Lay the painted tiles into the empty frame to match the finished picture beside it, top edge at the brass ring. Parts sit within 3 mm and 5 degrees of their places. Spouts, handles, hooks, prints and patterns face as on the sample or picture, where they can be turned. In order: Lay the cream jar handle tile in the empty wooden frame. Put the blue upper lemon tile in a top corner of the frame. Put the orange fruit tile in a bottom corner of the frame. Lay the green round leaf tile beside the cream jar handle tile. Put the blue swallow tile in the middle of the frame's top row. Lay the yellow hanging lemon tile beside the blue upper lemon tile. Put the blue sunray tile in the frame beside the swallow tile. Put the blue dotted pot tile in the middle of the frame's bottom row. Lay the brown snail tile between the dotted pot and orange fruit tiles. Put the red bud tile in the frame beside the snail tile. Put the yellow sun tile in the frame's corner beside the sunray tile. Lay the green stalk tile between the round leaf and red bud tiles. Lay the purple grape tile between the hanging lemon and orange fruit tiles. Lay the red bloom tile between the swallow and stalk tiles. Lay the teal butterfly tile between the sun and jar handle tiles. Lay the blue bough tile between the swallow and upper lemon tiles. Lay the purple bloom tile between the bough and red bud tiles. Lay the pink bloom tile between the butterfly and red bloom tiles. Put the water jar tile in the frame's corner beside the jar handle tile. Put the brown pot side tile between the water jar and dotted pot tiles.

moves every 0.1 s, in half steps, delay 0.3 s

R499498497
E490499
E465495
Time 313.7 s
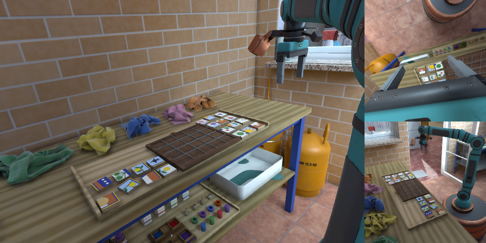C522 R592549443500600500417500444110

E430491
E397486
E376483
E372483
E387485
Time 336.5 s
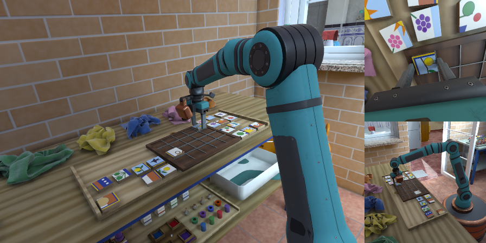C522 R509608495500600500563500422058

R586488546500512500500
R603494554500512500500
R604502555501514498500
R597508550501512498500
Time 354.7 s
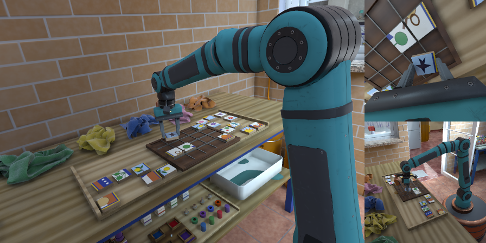C522 R477601457500600500404500471053

R525506556502600498500
R524512546502586499500
R516520535502566499500
R513520523500546500500
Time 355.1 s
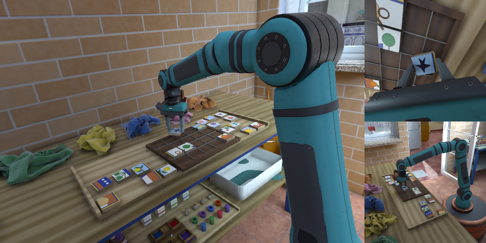C522 R483601470500600499411500546053

R507516513500526500500
hold
hold
hold
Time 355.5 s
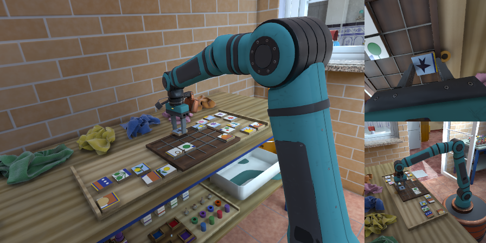C522 R486605476500600500435500576053

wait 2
R500502497
R500508497
R500512497
R501512498
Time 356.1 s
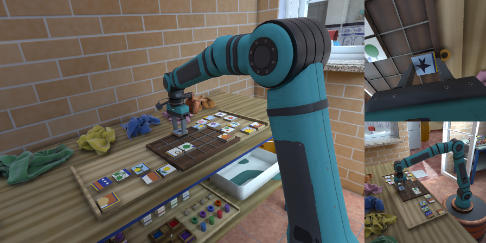C522 R486606476500600500437500578053

R501512498
R501510498
R500506497
hold
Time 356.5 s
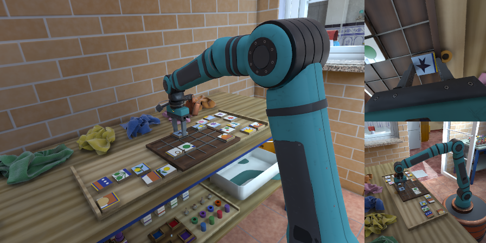C522 R486608476500600500437500578053

hold
hold
R501500498500500500510
R501500498500500500505
R501496498
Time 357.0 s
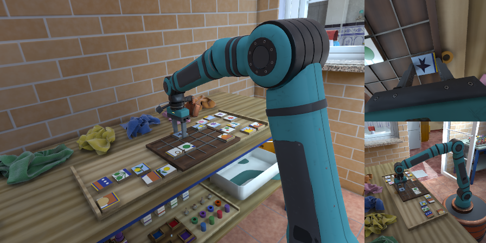C522 R486610476500600500437500578053

R501482498
R499468494
R497464482
R493466461
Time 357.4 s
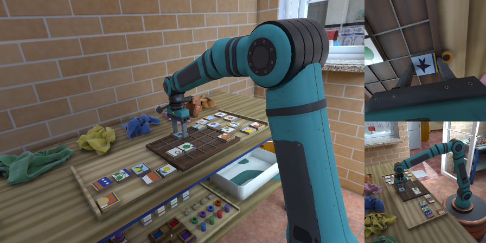C522 R486610476500600500437500578058

R489474432
R484482402
R478490377500498500500
R477494363
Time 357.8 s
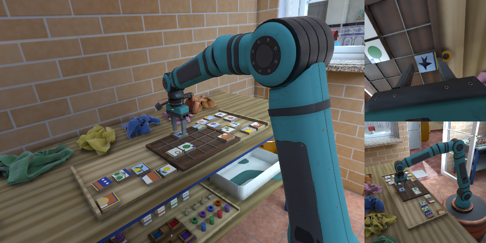C522 R486605474500600500437500578058

R475496356
R475498353
R476500353
R476502356
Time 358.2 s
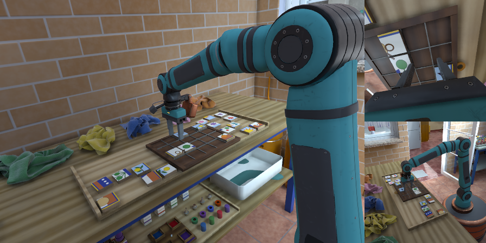C522 R482603455500600500437500577058

R479506369499498502500
R482514387
R486522413
R490526440498498499500
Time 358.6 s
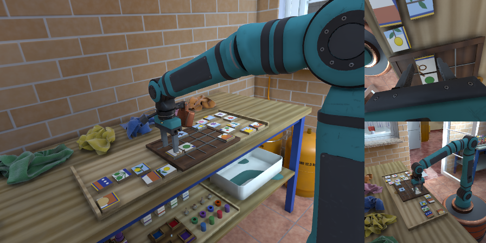C522 R478603429500600501437500577058

R494518466
hold
hold
hold
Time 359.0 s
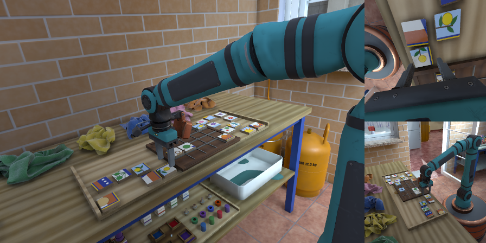C522 R475607413500600501436500577058

hold
R501510498
R501520498
R501526498
R501522498
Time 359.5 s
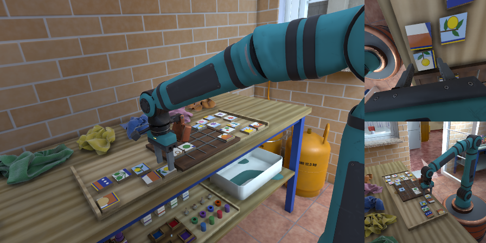C522 R475608411501600500435500576058

R501514498
hold
hold
R502498501500502500488
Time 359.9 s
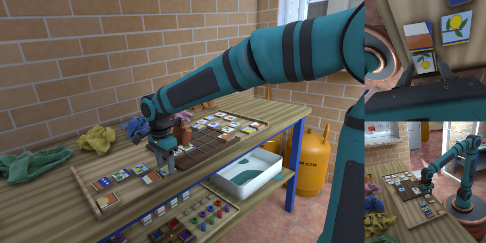C522 R475612411501600500435500576058

hold
hold
R501498498
R501494498
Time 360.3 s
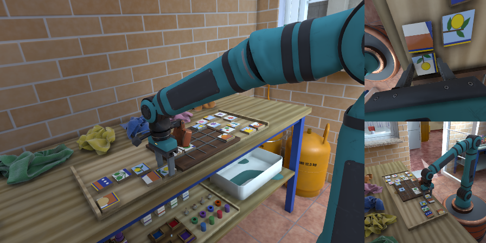C522 R475613411500600500435500576053

R501476498500500500490
R503452500
R511440515502510501500
R522442534502522501500
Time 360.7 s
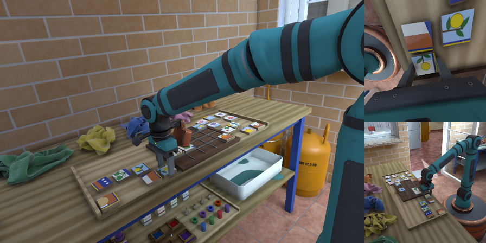C522 R475613411501600500436500577053

R541458564500540500500
R554472588500554500500
R569486610500570500500
R577492623500578500500
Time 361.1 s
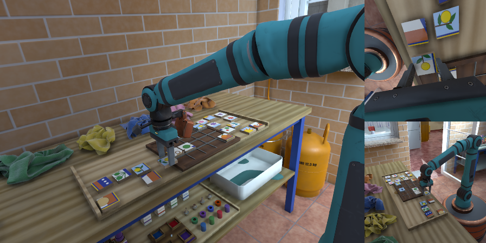C522 R476605413500600500440500580053

R582496633500584500500
R584498635501584498500
R582498635502586498500
R583498635502586498500
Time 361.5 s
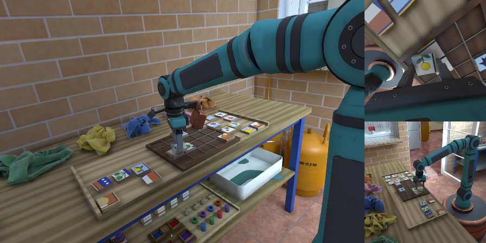C522 R488601434499600499480500598053

R583500635502586498500
R582502632500584498500
R575508621500576500500
R565514604502566499500
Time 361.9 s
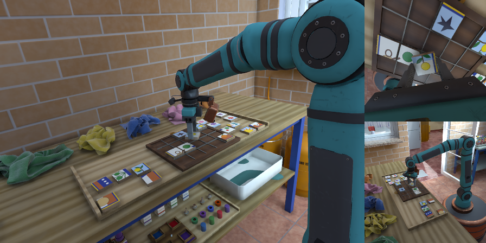C522 R502601457500600500531500595053

R549520578502550499500
R535522555501536499500
R517516528
R508506512
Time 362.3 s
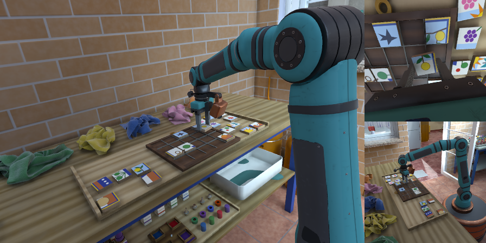C522 R515603478500600499569501572053

R500498500501502498500
hold
hold
hold
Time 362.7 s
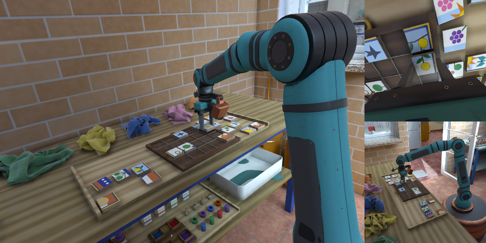C522 R519606484500600500577500563053

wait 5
R500502497
R497508497
R497512497
R498512499
R500512497
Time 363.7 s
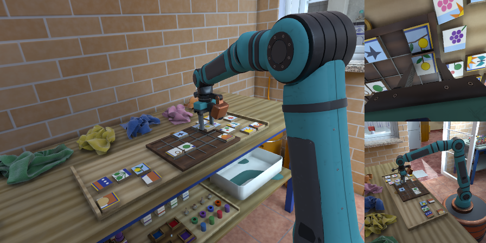C522 R518606483500600500578500563053

R501510498
R500506497
hold
hold
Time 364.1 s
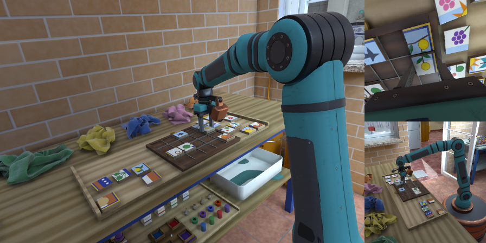C522 R518609484500600500578500563053

R500498497500500500510
R500498497500500500505
hold
hold
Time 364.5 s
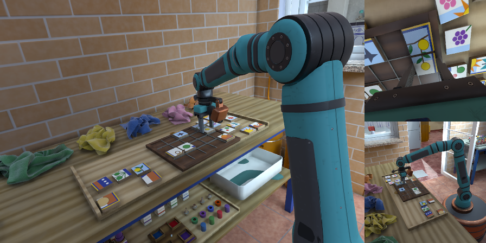C522 R518610483500600500578500563053

R500490497
R500476497
R502466507
R504464521
R508472548500502500500
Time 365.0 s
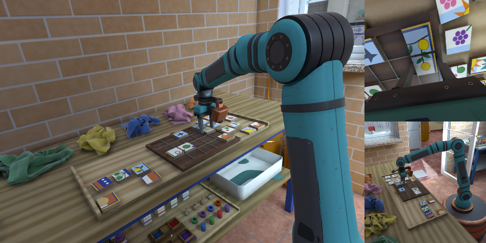C522 R518610483500600500578500563058

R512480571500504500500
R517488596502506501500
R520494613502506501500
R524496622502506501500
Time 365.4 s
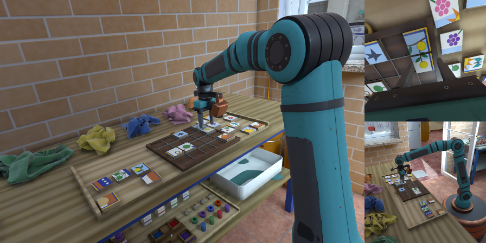C522 R519604487500600500578500563058

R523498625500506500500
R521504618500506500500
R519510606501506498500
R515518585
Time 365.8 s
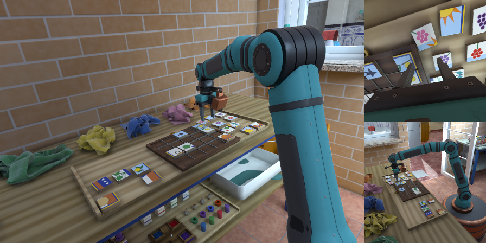C522 R522603503500600500580500560058

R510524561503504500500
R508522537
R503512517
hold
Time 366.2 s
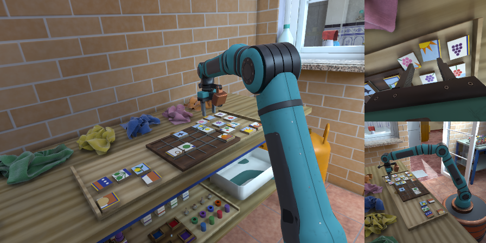C522 R525605525500600499582500557058

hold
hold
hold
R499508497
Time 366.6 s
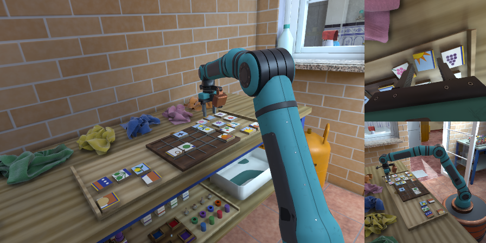C522 R527608530500600500583500556058

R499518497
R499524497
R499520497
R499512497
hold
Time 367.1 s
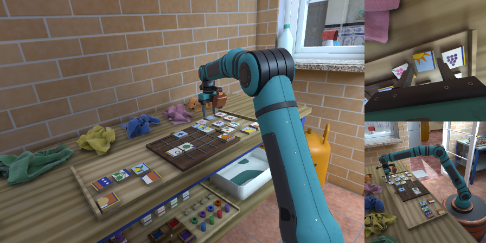C522 R526609530500600500583500556058

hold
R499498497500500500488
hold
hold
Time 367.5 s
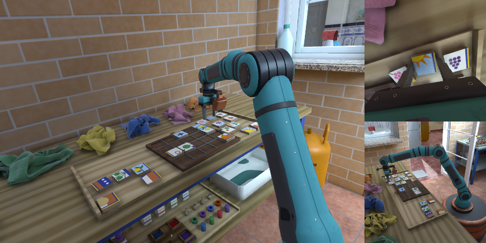C522 R526613530500600500583500556058

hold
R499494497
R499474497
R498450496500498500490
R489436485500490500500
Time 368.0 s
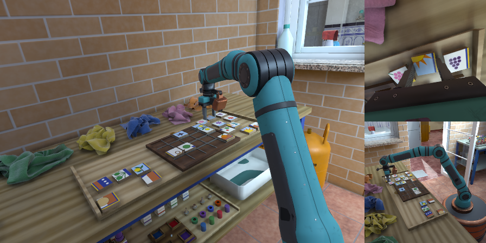C522 R526613530500600500583500556053

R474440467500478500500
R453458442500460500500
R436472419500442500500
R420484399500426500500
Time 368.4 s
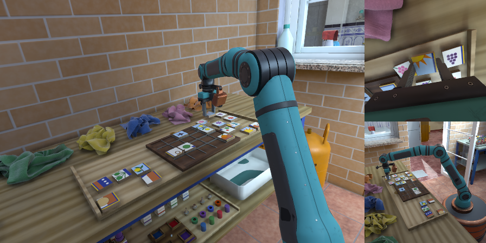C522 R525606529500600500581500559053

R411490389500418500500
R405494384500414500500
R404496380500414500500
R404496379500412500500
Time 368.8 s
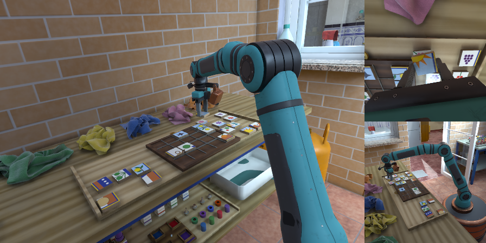C522 R514601515500600500555500584053

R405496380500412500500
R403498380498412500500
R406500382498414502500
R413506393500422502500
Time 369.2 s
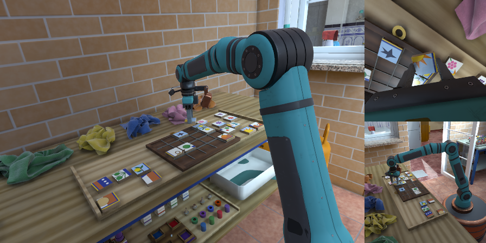C522 R497601495501600500505500600053

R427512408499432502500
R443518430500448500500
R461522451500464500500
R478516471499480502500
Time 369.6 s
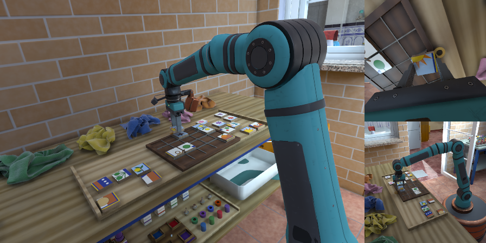C522 R481602475500600500455500590053

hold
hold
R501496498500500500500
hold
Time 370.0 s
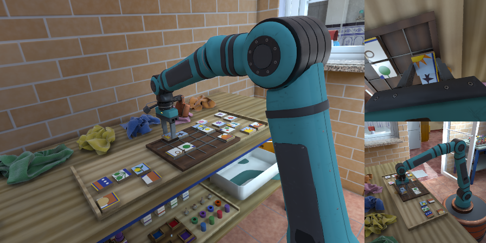C522 R475606467500600500437500578053

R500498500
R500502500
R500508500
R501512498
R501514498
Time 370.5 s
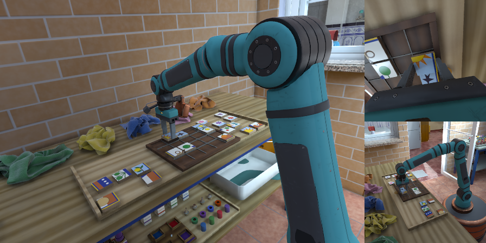C522 R474606467500600500437500578053

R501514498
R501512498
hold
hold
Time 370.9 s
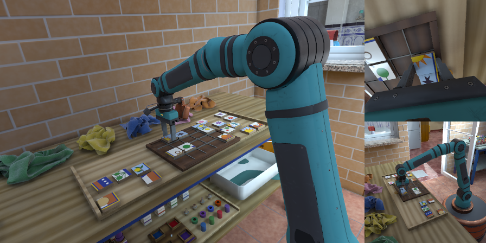C522 R474608467500600500437500578053

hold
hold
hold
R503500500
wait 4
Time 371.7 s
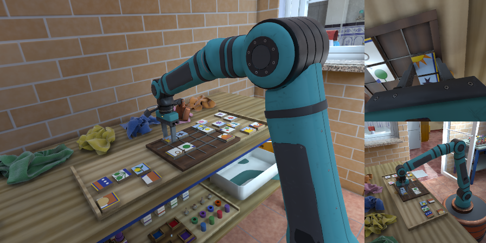C522 R475610467500600500437500578053

R501498498
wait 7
R501498498500500500510
R501498498500500500505
hold
hold
R501494498
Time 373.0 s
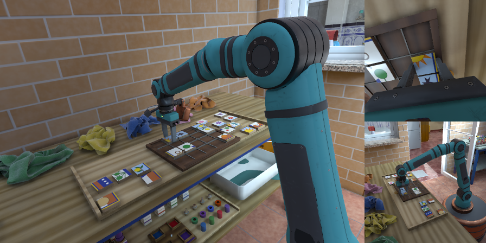C522 R475610467500600500437500578057

R501482498
R498470496
R487464484
R475468467500498500500
R458476443
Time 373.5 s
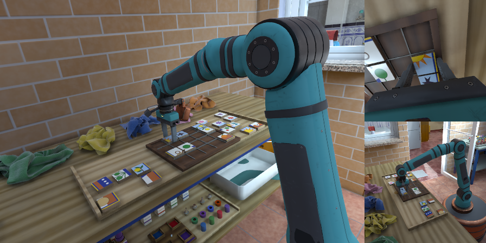C522 R475609467500600500437500578058

R444484423500496500500
R428490405
R420496392500496500500
R416496388500496500500
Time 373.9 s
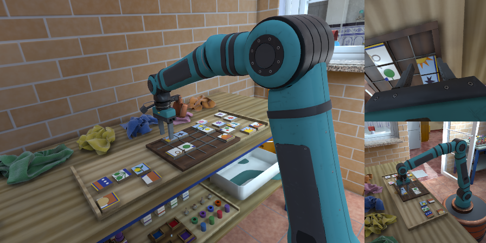C522 R471604463500600500436500577058

R417498388500494500500
R416498389
R416498387499494502500
R417496386
